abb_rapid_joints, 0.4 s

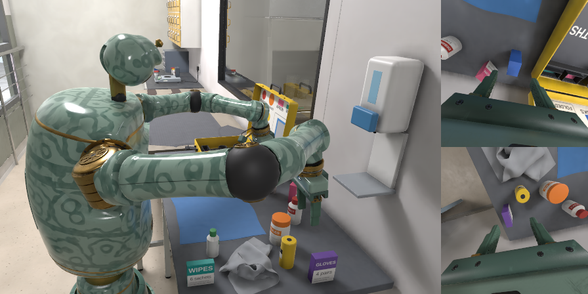R joints 120 37 -109 93 -108 93 -157, 562 -200 199, 13 1 -99, -3 100 0, 64. L joints 96 42 -85 93 105 -101 87, 594 235 143, 26 3 -97, -10 99 1, 69. Torso joints 275. Base. Camera 202 -849 663, 17 91 -38, 98 -18 3
T_ROB_R: MoveAbsJ [120.2,37.4,-109.4,92.8,-107.9,93.0,-156.7], vmax, fine, tool0;
T_ROB_R: g_MoveTo 63.6;
T_ROB_L: MoveAbsJ [95.8,42.4,-85.5,92.7,105.2,-100.6,87.4], vmax, fine, tool0;
T_ROB_L: g_MoveTo 68.8;
Set_torso [274.8];
Set_base [0.0,0.0,0.0];

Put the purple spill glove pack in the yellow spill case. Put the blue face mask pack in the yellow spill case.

T_ROB_R: MoveAbsJ [114.1,37.1,-110.8,84.4,-109.1,87.0,-161.9], vmax, fine, tool0;
T_ROB_R: g_MoveTo 54.7;
T_ROB_L: MoveAbsJ [95.1,42.3,-85.5,92.2,104.5,-99.9,86.8], vmax, fine, tool0;
T_ROB_L: g_MoveTo 65.8;
Set_base [0.1,-0.2,0.0];
